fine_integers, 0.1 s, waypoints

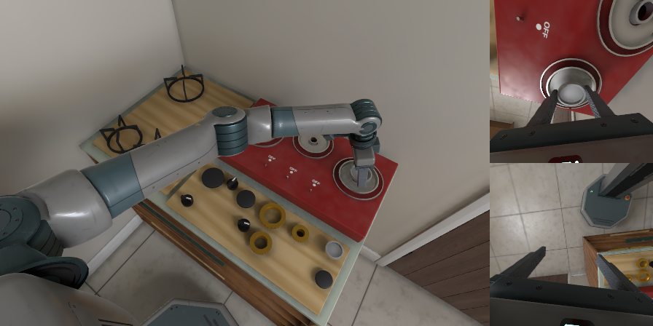R 360 -357 296, -1 0 -100, 0 100 0, 128. L 829 48 100, 21 -22 -95, 70 71 -1, 67. Base. Camera 256 -64 827, 36 43 -83, 77 -64 0
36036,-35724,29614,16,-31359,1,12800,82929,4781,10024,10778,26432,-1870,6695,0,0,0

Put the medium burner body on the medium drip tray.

36050,-35637,29640,-2,-31403,16,12800,82920,4808,9966,10891,26380,-1751,7595,4,0,5
